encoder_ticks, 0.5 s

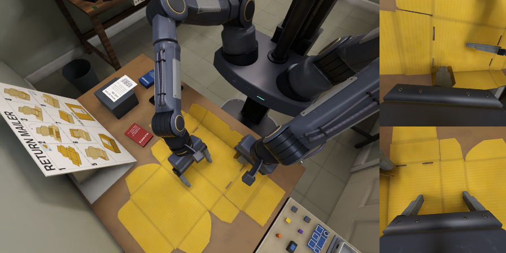R joints -1 68 28 66 -22 48 -63, 584 71 18, 0 51 -86, 100 0 0, 99. L joints -3 35 -2 103 -7 43 6, 465 156 48, 0 -24 -97, 0 -97 24, 0. Torso joints 516. Base. Camera 713 165 643, -33 -33 -88, -68 74 -2
2033,2822,2371,2801,1800,2594,1328,99,2016,2441,2026,3217,1963,2538,2121,0,516,0,0,2048

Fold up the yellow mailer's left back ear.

2032,2827,2366,2805,1796,2587,1329,100,2052,2496,1994,3080,1937,2615,2085,0,515,0,0,2048
